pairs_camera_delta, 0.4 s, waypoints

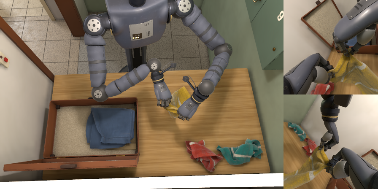R 129 46 1180, 7 63 77, 39 70 -60, 0, tips 16 38 125, 21 53 126, 5 53 127, -13 48 122, -28 49 109. L 208 98 1174, -5 36 93, 69 -66 29, 0, tips 14 -39 124, 22 -52 126, 3 -49 126, -12 -47 121, -28 -49 109. Base. Camera 1402, -2 -35 -94

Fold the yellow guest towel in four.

R: position x=-16 y=+12 z=-42 rotation rx=-1.6 ry=-3.7 rz=-6.0 grip=-1 thumb thumb_x=+6 thumb_y=+45 thumb_z=-27 index index_x=-2 index_y=-27 index_z=-14 middle middle_x=+0 middle_y=-16 middle_z=-9 ring ring_x=+0 ring_y=-1 ring_z=-1 little little_x=+0 little_y=+0 little_z=+0 | L: position x=-7 y=-2 z=-35 rotation rx=-0.3 ry=-4.0 rz=-7.5 thumb thumb_x=+8 thumb_y=-46 thumb_z=-28 index index_x=-3 index_y=+28 index_z=-14 middle middle_x=+3 middle_y=+15 middle_z=-9 ring ring_x=+0 ring_y=+0 ring_z=+0 little little_x=+0 little_y=+0 little_z=+0 | base forward=+0 left=+0 turn_left=+0.0
